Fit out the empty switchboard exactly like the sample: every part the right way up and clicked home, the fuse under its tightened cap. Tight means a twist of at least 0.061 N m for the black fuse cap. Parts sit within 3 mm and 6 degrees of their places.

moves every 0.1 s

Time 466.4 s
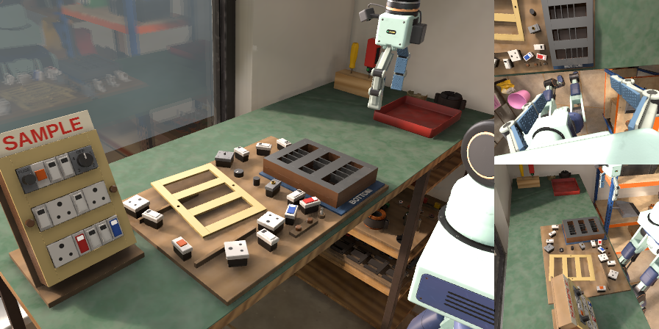C529 R578586477500600499557501582138e604487399

hold
B502503500
B506509500
B512518500
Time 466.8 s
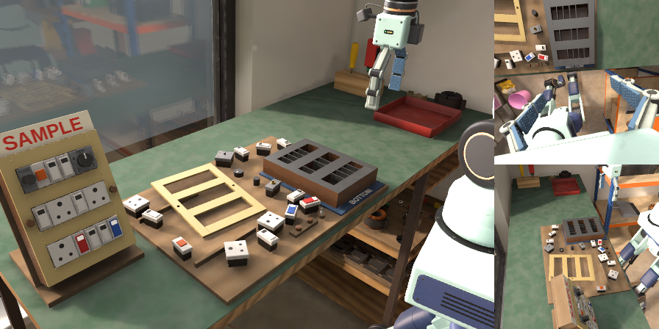C529 R576586476500600499557501582138e603487398

B516524500
B518526500
B516525500
B512519500
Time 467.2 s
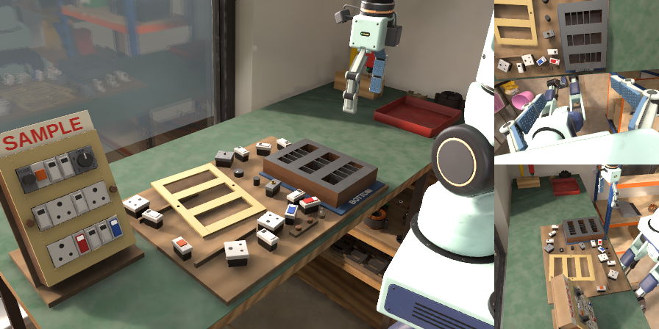C529 R563587471500600499557501582138e590487393

B507511500
hold
hold
hold
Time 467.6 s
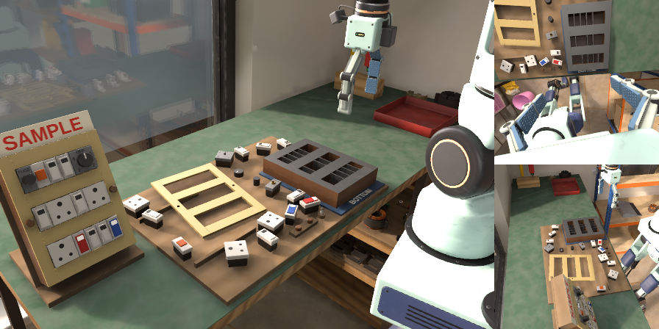C529 R562586470500600499557501582138e587487392

hold
hold
R496502498500498500460
R489505494500496500460
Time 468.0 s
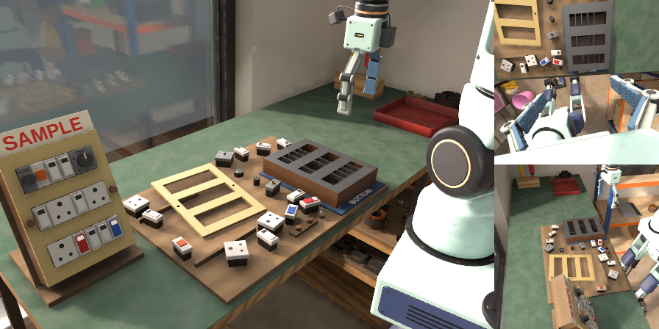C529 R561587470500600499556501583137e587487392

R476511487500491500460
R465516482500486500460
R456519478500483500460
R452521475500481500460
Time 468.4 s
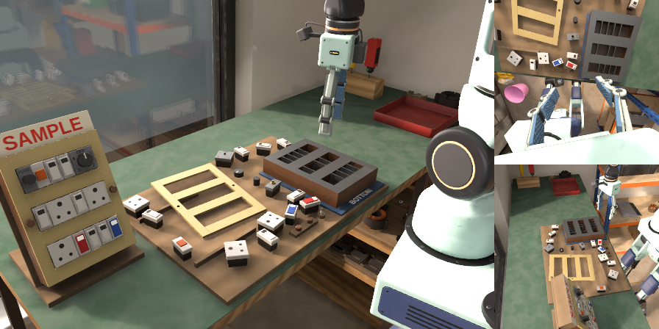C529 R544594462501600499536500593080e586487394

R450522474500480500467
R451522474500481501500
R450522473500481501500
R450522474500480501500
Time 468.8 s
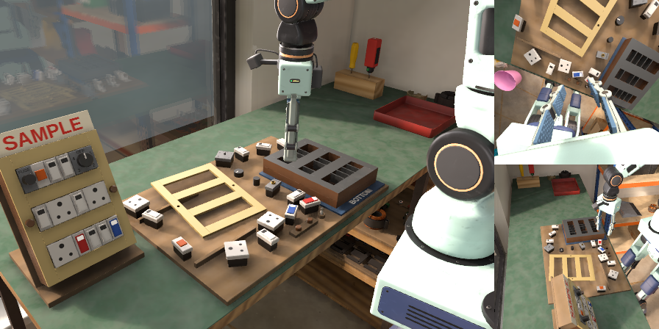C529 R522604451502600500507500600055e579487401

R450522474499480501500
R450522474499481501500
R450522474500480501500
R450522474500480501500
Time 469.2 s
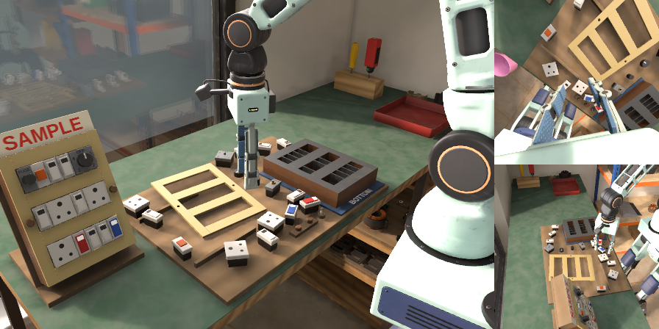C529 R500614439502600500476501597055e565491410

R451522475500481501500
R450522475500481501500
R451522475500481501500
R455520477500483501500
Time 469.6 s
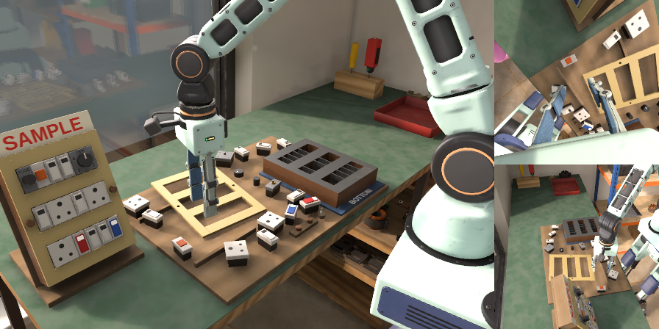C529 R478624429502600500450501586055e548499417

R465518482500486501500
R476515488500490501500
R487511494
R495507499500499502500
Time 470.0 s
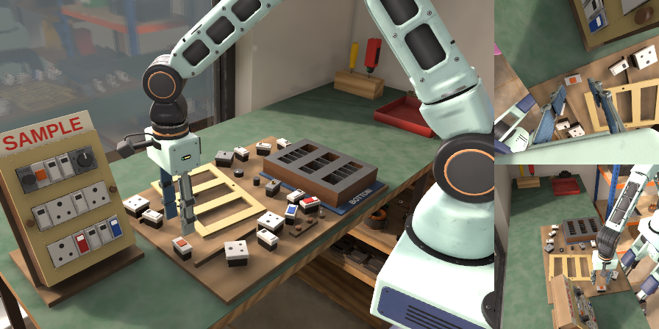C529 R469630424502600500440501580055e538506419

R499504501
R501503501
R501502500500500500500
hold
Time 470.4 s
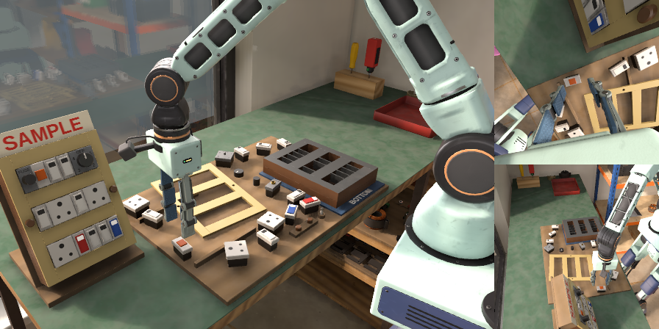C529 R469631424501600500439501579055e537506419

hold
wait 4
R500503499
R501506497499500500500
R503513495
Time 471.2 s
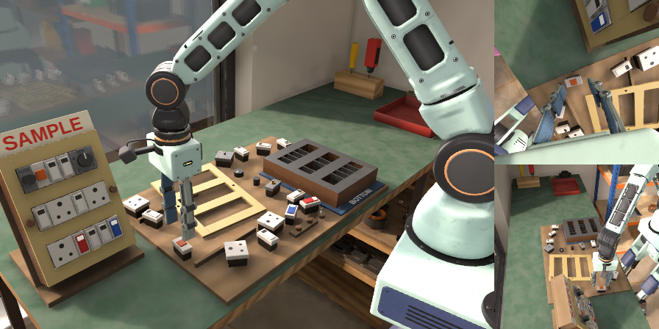C529 R470633423501600499439501580055e537507419

R504519494499500500500
R502520495
R501517497
R501510498
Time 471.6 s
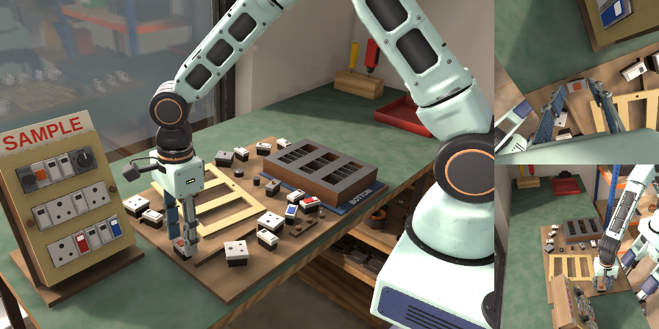C529 R471641421501600499439502579055e534509420

R500505500
hold
hold
hold
R500500500500500500481
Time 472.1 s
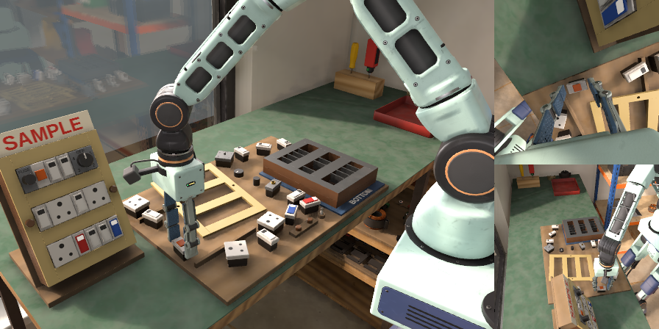C529 R471642421501600499439502579055e533510420

hold
hold
hold
hold
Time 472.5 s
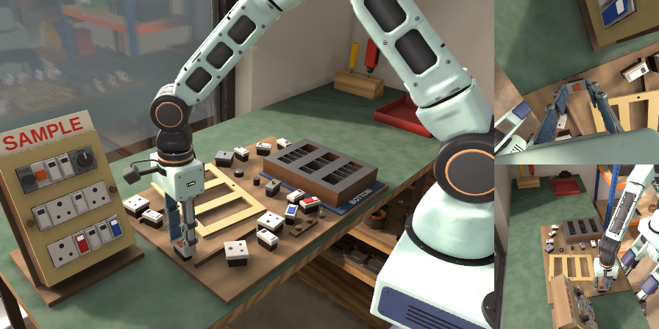C529 R471642421501600499439502579043e533510420

hold
R500499500500500500492
R500495500
R500490500
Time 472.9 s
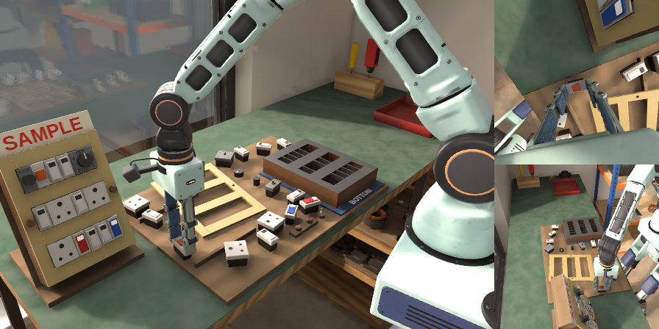C529 R471640421501600499439502579043e533510420

R500480500
R500470500
R504465503
R507467509
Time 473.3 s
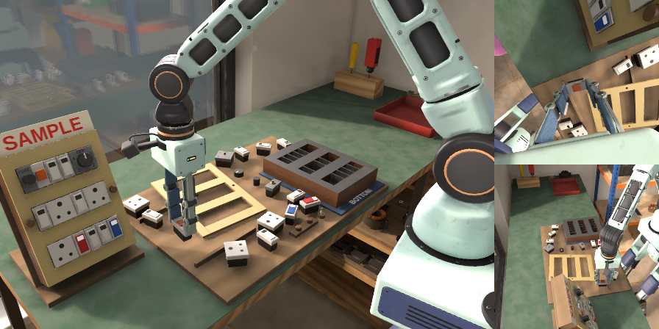C529 R472627423501600499439501579043e540504418

R515475521
R523486533500499500500
R529494543500498500500
R533499548
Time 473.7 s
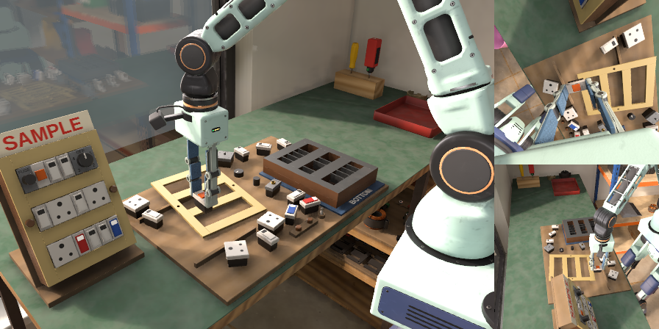C529 R483622438500600499438501578043e550499420

R534501549500498500500
R534501549
R534501549500499499500
R533501548500498499500
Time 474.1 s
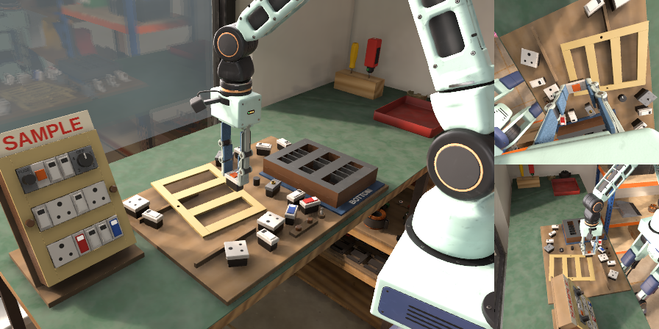C529 R498622459500600498436502577043e558498426

R534501550
R535500550501499500500
R534500548501498500500
R534501548
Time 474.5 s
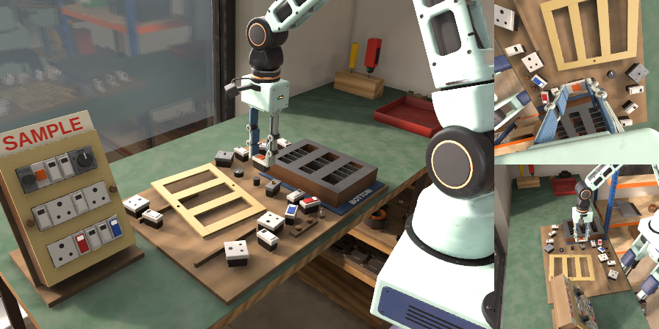C529 R513622480500600498434501575043e565499433

R534501549501499500500
R533501549500498500500
R531501545
R526502537501499500500
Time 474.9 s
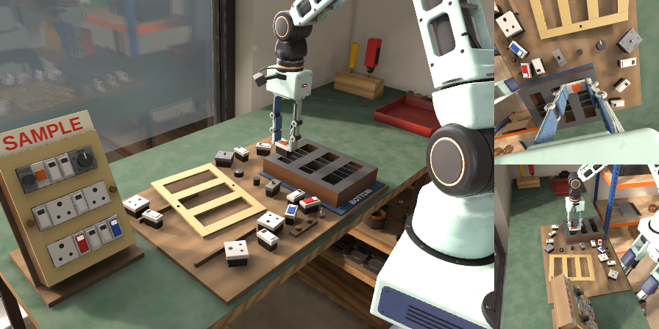C529 R528623501500600497432502574043e571503442

R518503525
R510504514
R504504506
R500503501
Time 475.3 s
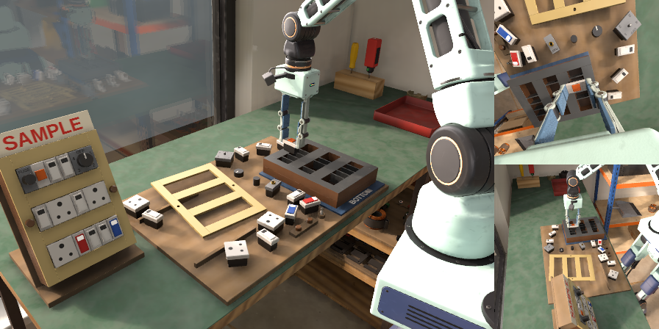C529 R532624506500600498432501573043e572505446

hold
hold
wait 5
R500501500
R501503501
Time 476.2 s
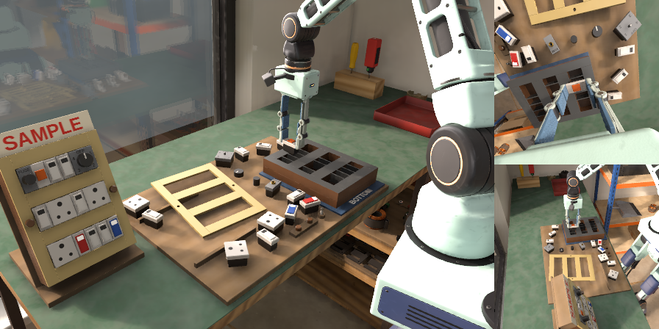C529 R532625506500600499432501573043e572505446

R501507501
R500510500
R500514500501500499500
R500517500
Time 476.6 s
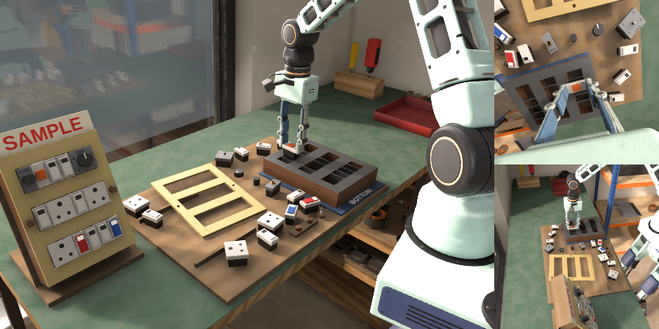C529 R532629506500600499432501573043e571507447

R500519500
R501519499
R500516499499500500500
R500513499
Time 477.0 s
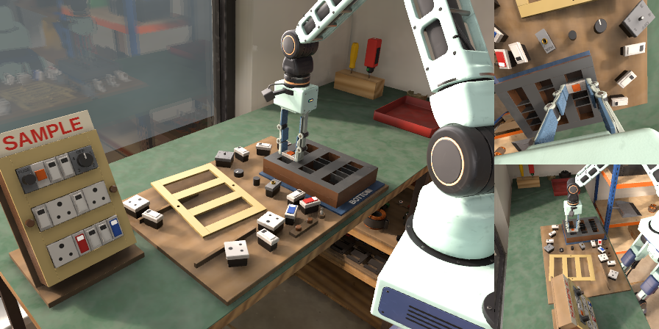C529 R532635506500600499432501573043e570509450

R500510498
hold
hold
R500505498
R500500498
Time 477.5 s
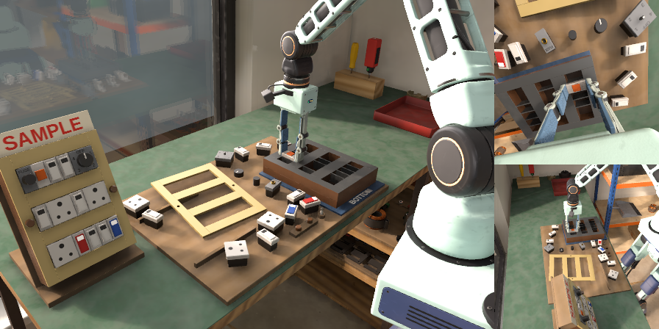C529 R532635506500600499432501573043e570509450

hold
R500500498500500500511
hold
hold
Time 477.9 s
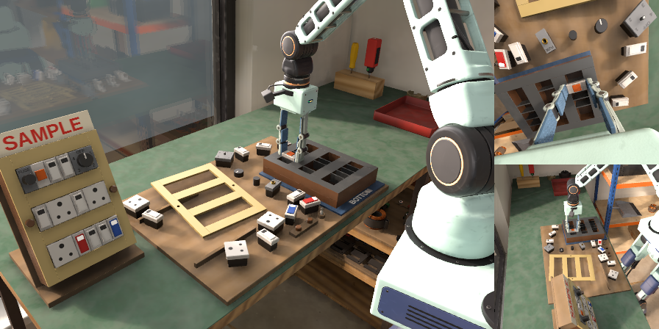C529 R532635506500600499432501573051e570509450

R500499500
hold
R500497501
R500493501
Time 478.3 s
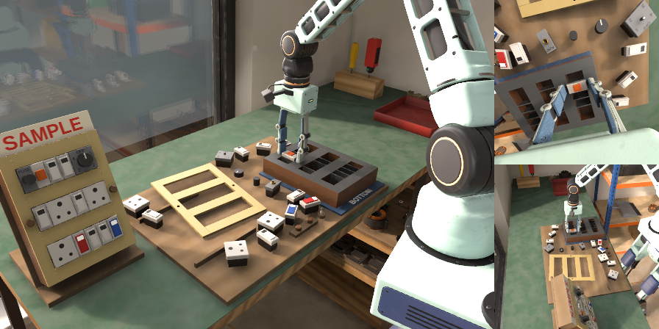C529 R532634506500600499432501573054e570509449

R499486502500499500500
R496482506500496500500
R490484517500490500500
R483490529499483500500
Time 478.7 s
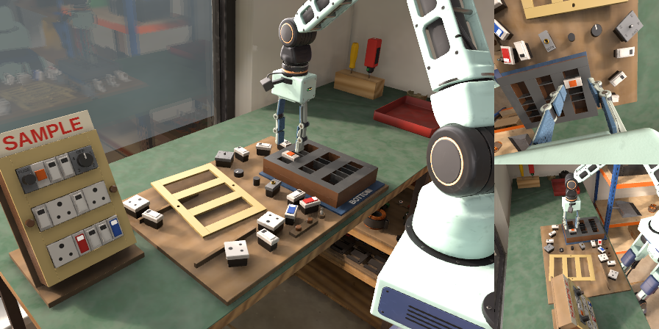C529 R530627510500600500426500568054e571508449

R476498540499477500500
R473503546500474500500
R474507541501476500500
R479509534501480501500
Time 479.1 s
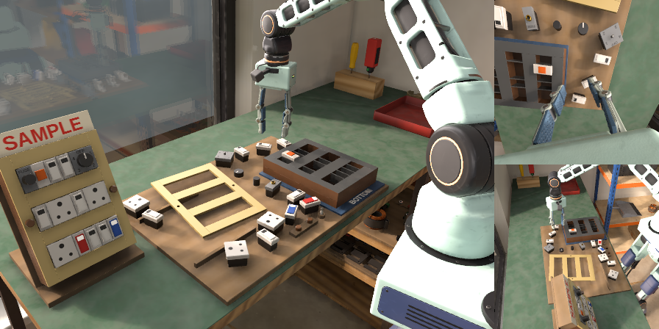C529 R520628528501600498407501537054e566524462

R486510521501487501500
R494509511501493501500
R498506503
hold
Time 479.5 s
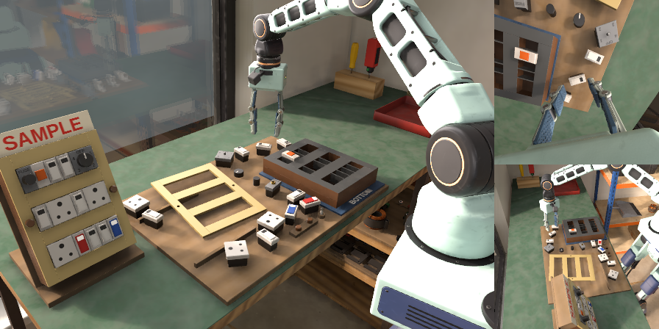C529 R516631534500600498403500524054e564532467

R500501500
hold
hold
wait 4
R500503500
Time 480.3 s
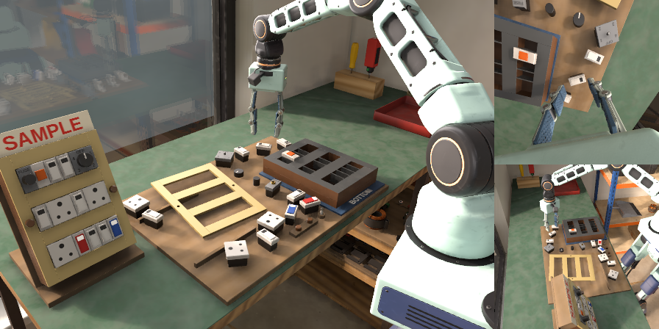C529 R516632534500600499403500525054e564531467

R499507500
R499515500
R500520500
R500520500
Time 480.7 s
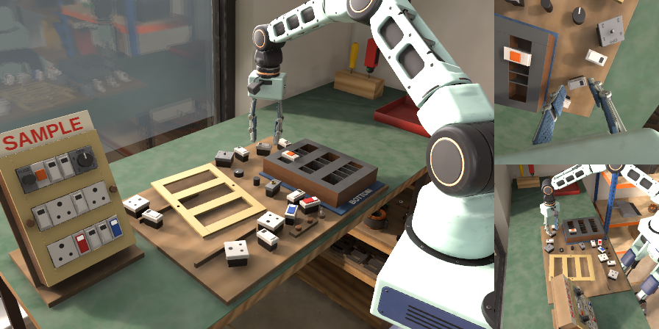C529 R516638534500600499403500525054e563534468

R500516501
R500510500
R500504500
R500501500
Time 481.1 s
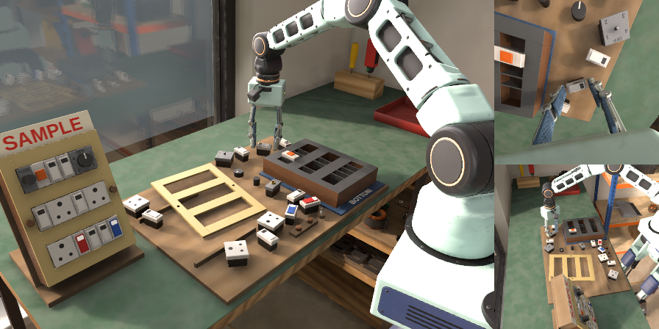C529 R516642534500600499403500525054e563536469

hold
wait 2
R500500500500500499482
hold
hold
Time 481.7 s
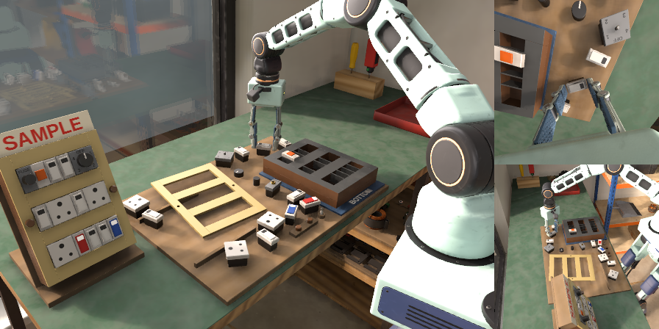C529 R516642534501600499403501525044e562536469

hold
hold
R500500500500500500492
R500498500
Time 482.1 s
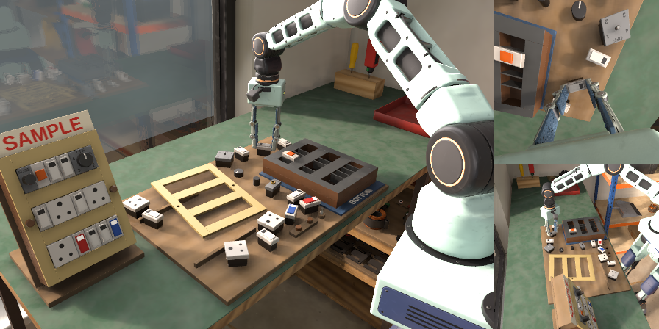C529 R516642534501600499403501525043e562536469

R500494500
R500486500
R500476500
R501468499
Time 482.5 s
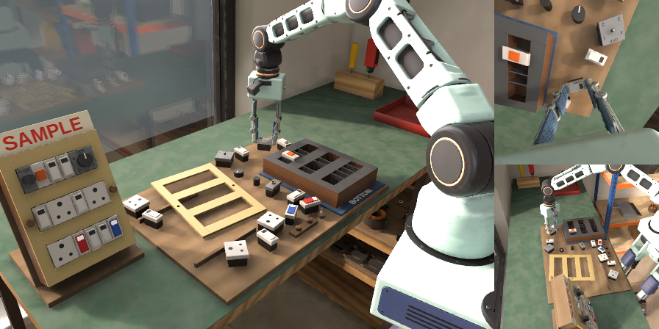C529 R516636534501600499403501525043e563533468

R502465497500502500500
R507469491500506500500
R516478482499512500500
R525488473499519500500
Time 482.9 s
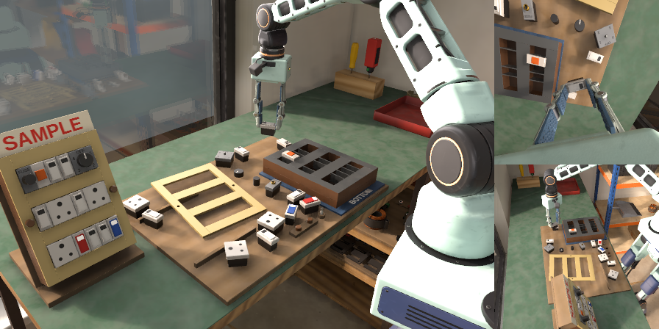C529 R519623530500600499406500534043e566523462

R532495466499525500500
R534500464499525500500
R531503467499523500500
R523504475499518499500
